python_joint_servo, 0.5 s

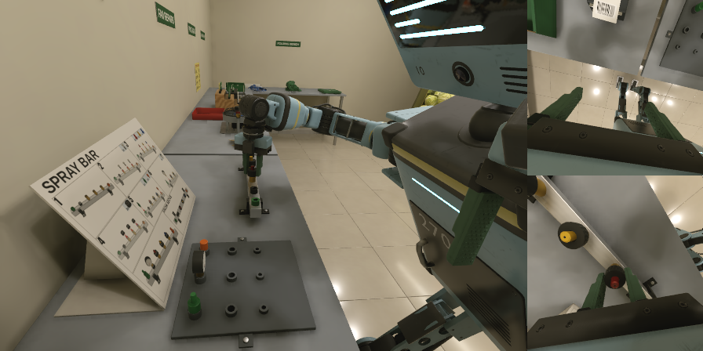R joints 110 74 -69 104 90 -102 147, 466 -441 948, 0 0 -100, -89 46 0, 33. L joints 153 56 -75 124 132 -112 79, 317 245 1147, 0 0 -100, 0 -100 0, 110. Torso joints 369. Base. Camera 521 351 1303, -11 -90 -42, -99 10 4
right.servo_j([1.921, 1.290, -1.200, 1.817, 1.576, -1.784, 2.570])
right.gripper.move(0.033)
left.servo_j([2.673, 0.979, -1.311, 2.161, 2.307, -1.958, 1.379])
left.gripper.move(0.110)
torso.move(0.369)
base.move(0.000, 0.000, 0.000)

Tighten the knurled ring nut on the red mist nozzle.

right.servo_j([1.921, 1.286, -1.200, 1.807, 1.579, -1.792, 2.595])
right.gripper.move(0.047)
